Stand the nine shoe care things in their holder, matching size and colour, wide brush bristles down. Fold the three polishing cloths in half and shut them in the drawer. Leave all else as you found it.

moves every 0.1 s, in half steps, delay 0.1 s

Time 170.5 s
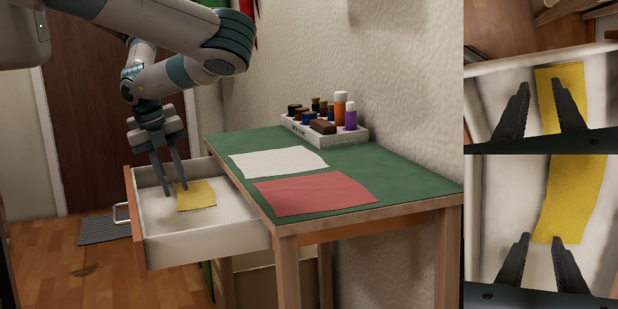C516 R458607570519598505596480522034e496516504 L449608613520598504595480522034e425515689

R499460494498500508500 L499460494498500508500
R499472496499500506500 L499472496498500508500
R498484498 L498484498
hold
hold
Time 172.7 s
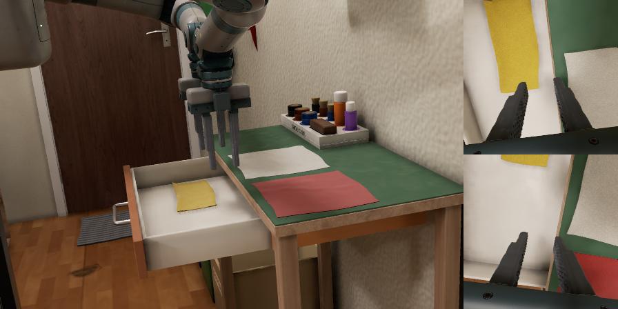C516 R491586540499600500598501522040e502488462 L482586583500600500597500523040e460501663

R576496427 L574498426
R576496427 L574496426
R574498426 L576496427
R574498426 L576498427
R576496429 L576498429
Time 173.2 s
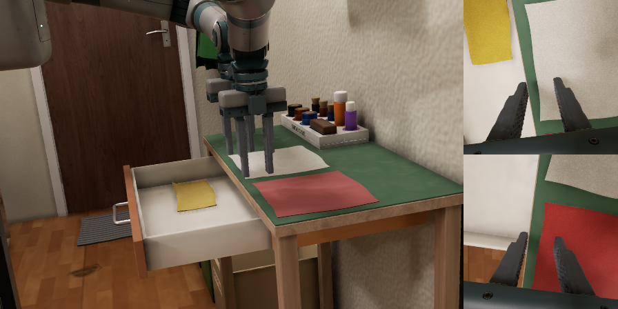C516 R508586523499600500598501522040e497484447 L500586566499600500597501523040e470502643

R576496429 L574498428e530496404
R574496428 L574496428
R574498428 L576496429
R574498428e490492479 L574496428
R571500432 L571500432
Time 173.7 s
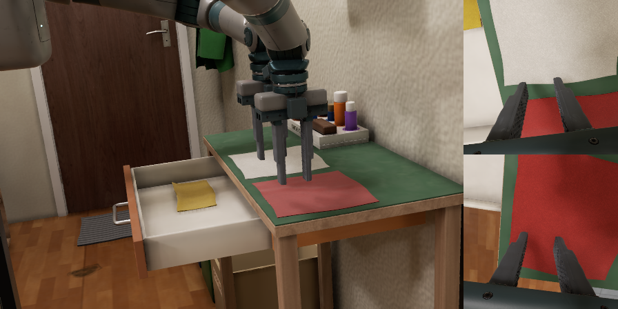C516 R525586506499600500597501522040e493482437 L517586549499600500597501523040e476501621

R555514447 L555516447
R535530465 L536530467
R516538485 L516538485
R505532497 L505532497
R500518502 L500520502
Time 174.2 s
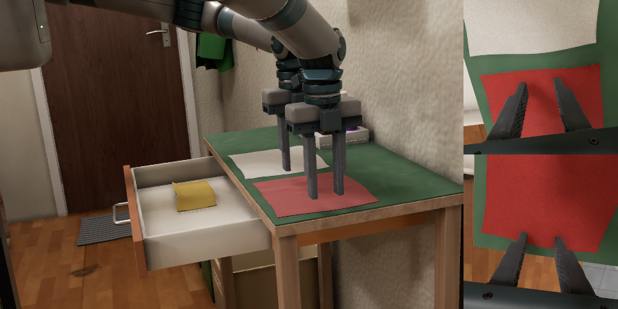C516 R537591495499600500598501522040e492483435 L529591538499600500597501523040e477504603

hold
hold
hold
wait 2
R497498503 L497498503
R495498505 L497498505
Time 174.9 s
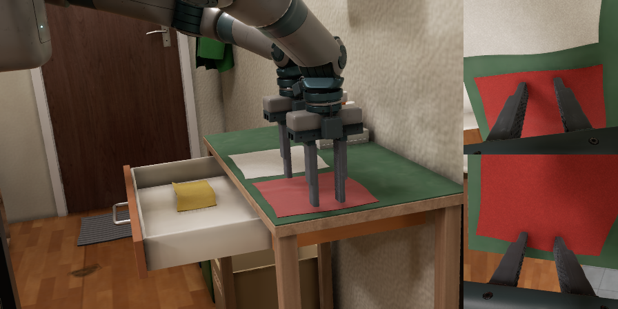C516 R537593495500600500598500522040e492485436 L529594538500600500597500523040e476505602

hold
hold
hold
hold
R500504502 L496504501
R500512502 L496512501
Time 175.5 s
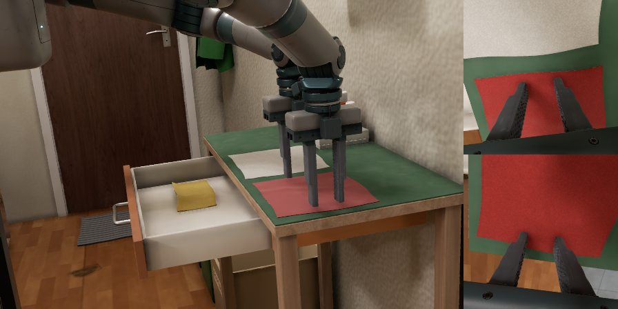C516 R537594495500600500598500522040e492485436 L529594538500600500597500523040e476505603

R500516502 L496516501
R498516500 L498514502
R498512500 L498510502
R498510500 L498508502500502500500
R498506500
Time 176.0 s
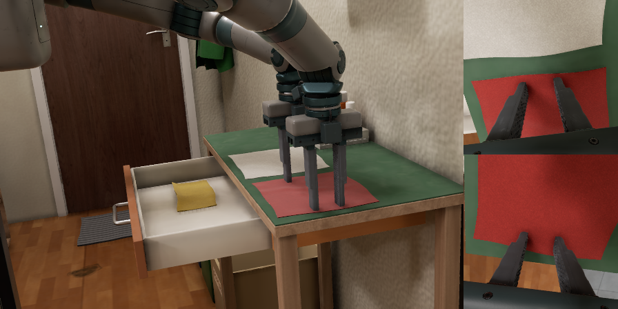C516 R537596496500600500598500522039e492487437 L529596538500600500597500523040e476507602

hold
R498504500
L498506502
L498504502
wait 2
R498504500500500500490 L497504503498500500490
R498502500500500500490 L497504503498500500490
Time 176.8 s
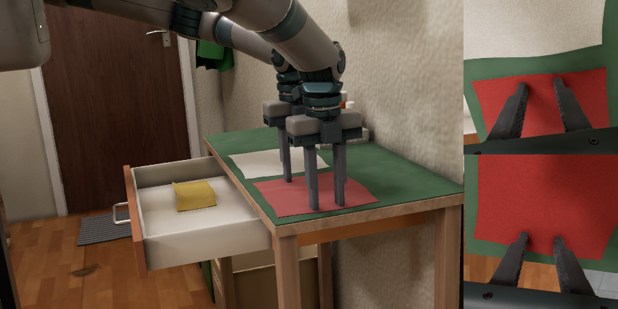C516 R537596496500600500598500522039e492487437 L529596538500600500598500522040e475507601

hold
hold
R498504500500500500492 L496502501500500500492
hold
L498504502
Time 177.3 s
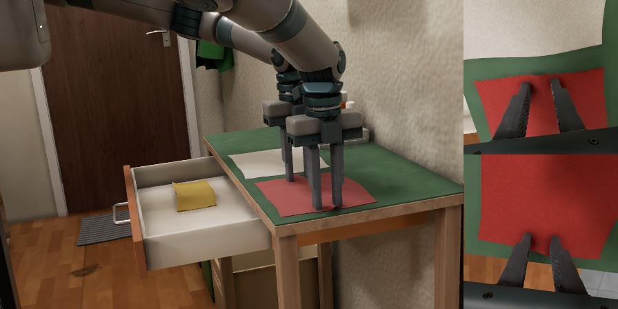C516 R537596496500600500598500522023e492487437 L529596538500600500597500522031e476507602

hold
R496504499500500500490 L497504503500500500490
R496504499500500500490 L497504503500500500490
hold
hold
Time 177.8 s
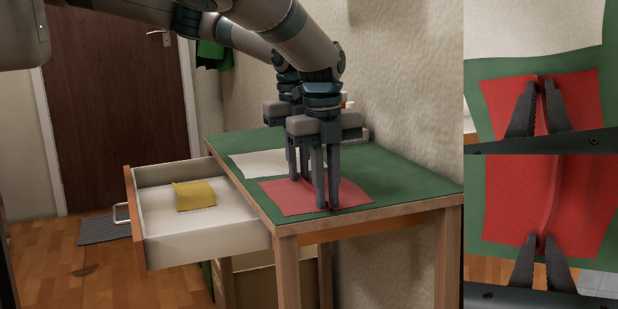C516 R537596496500600500598500522014e492487437 L529596538500600500597500522015e475507602

R496504499498500500494 L495504503500500500494
hold
R496504499500500500494
L498504502
hold
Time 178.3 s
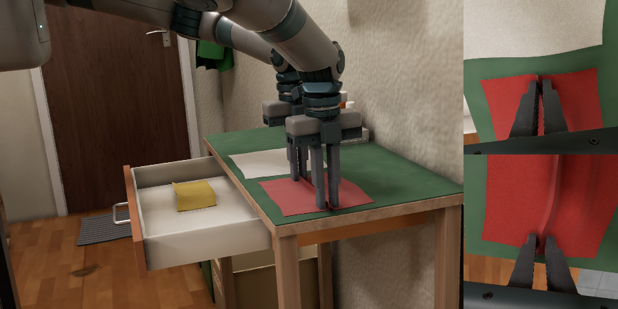C516 R537596496501600500598499522014e492486437 L529596538500600500597500522008e476507602

hold
L498504502500500500495
hold
hold
hold
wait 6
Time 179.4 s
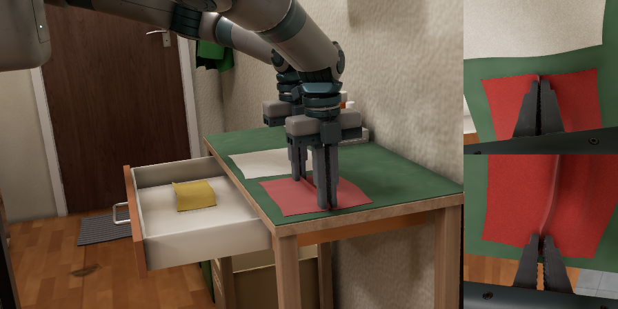C516 R537596496501600500598499522008e492487436 L529596538500600500597500523003e475507602

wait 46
R498504500498500502497
hold
hold
R498504500500500500503
R498504500500500500495
hold
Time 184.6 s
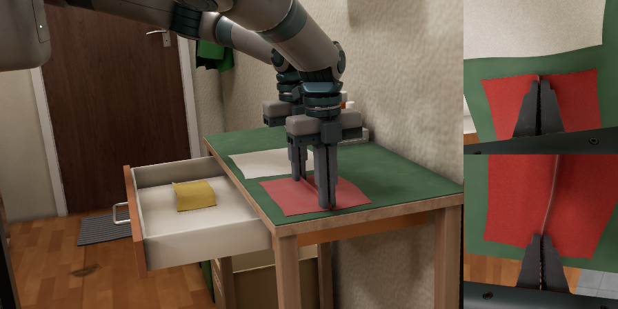C516 R537596496500600499598500522003e492487437 L529596538500600500597500523003e475507602

R498502500
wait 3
R498494500 L497494503
R498484500 L497484503
R498468500 L497468503
R498454502 L496456501
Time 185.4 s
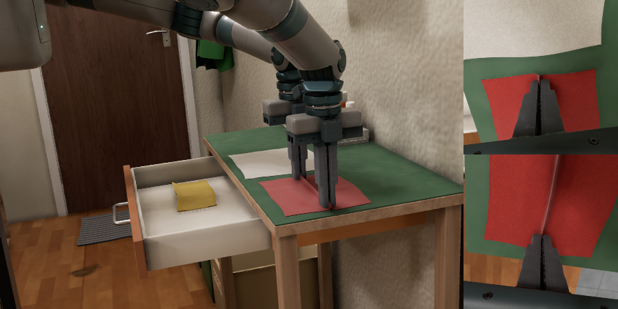C516 R537594495500600500598500522002e492486437 L529595538500600500597500522003e476507602

R496446501 L496446501
R496444501500500500500 L495444503
R498444502 L497444503
R498444500 L498444502
R498444500 L498444502
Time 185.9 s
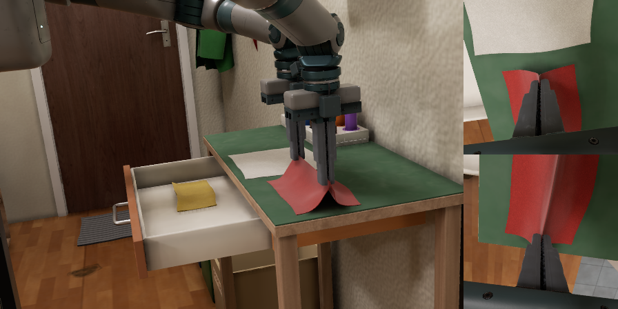C516 R537583495500600500598500522002e491481433 L529583539500600500597500523003e477501606

R498444500 L498444502e508466502
R498448502 L498446502
R498452502 L497454503
R498464502 L497466503
R498474500 L497476503
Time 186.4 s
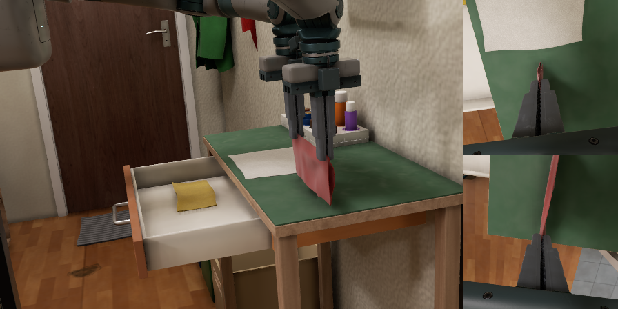C516 R537571495500600500598500522002e490475431 L529572538500600500597500522003e479494608

L498486502
hold
R498496502
hold
hold
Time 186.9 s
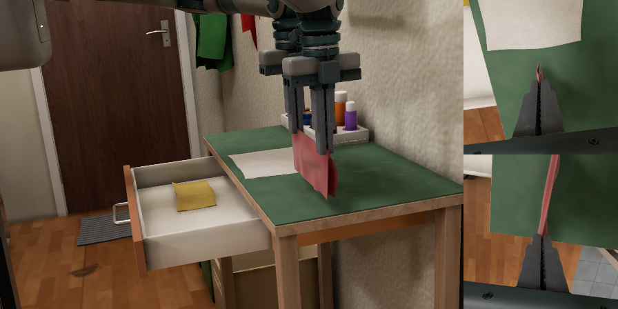C516 R537569495500600500598500522002e490473431 L529570538500600500597500522003e479493608

R498498502
hold
hold
hold
hold
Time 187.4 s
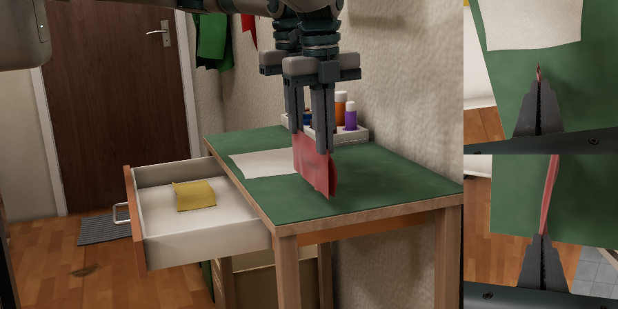C516 R537569495500600500597500522002e490473431 L529570538500600500597500522003e479493608

hold
hold
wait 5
R490498508e505496507 L490498508
R480498516 L480498516
R470498524 L470498524
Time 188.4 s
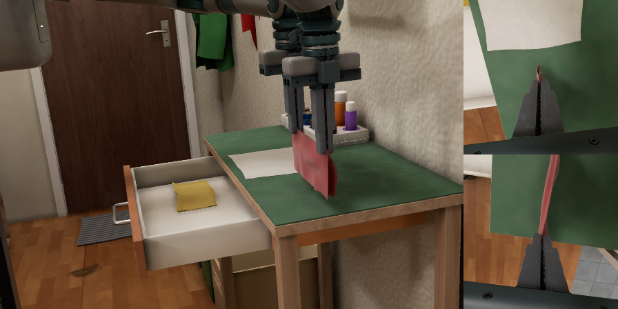C516 R537569496500600500598500522002e490473431 L528570539500600500597500523003e479493608

R460496530500500498500 L460498530500502498500
R455496535 L455498535
R453498536500500498500 L451498536
R451498536 L450498538
R451498536 L450498538500500500500
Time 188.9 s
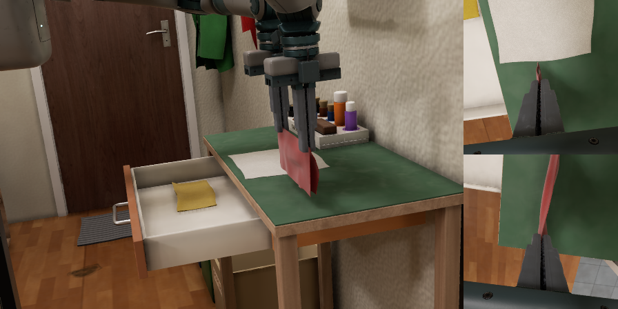C516 R529569502501600500598499522002e490473432 L520570545502600500598498522003e478493619

R450498538500500498500 L450498538
R450498538 L450500538e489500549
R450498538e513500523 L450500540502500498500
R450498538e513498523 L452498538
R451498536500500498500 L452498538
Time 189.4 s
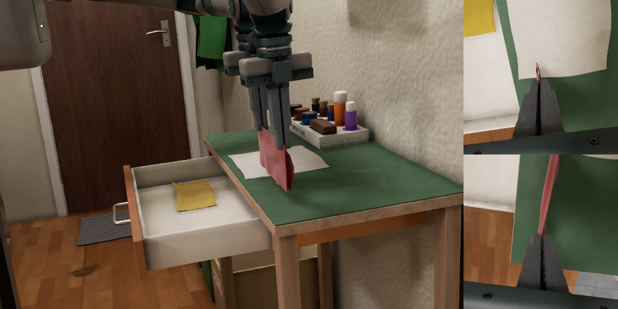C516 R518569511503600500597497522002e492473435 L510570554503600500598497522003e476494632

R451500536 L450498538500500500500
R450504532 L447502533
R447504525500500498500 L447506527500500498500
R446508514501500496500 L447510517501500496500
R445514508501500496500 L447514508
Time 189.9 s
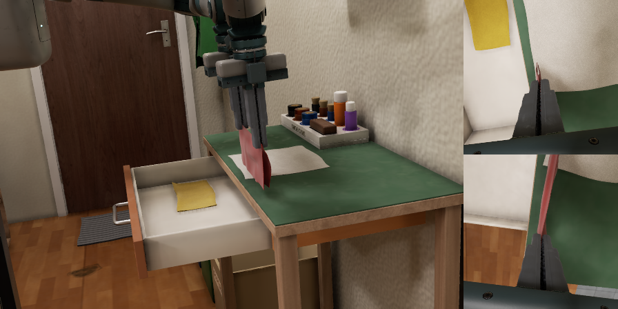C516 R507570518504600501597496522002e495474439 L499570561504600501598496522003e473494642

R448522503501500496500 L450520503503500497500
R457528501501500496500 L456528502503500497500
R469538499e502524509 L469538501
R482546500500498498500 L481548502500500498500
R492552500500498498500 L491554502500500498500
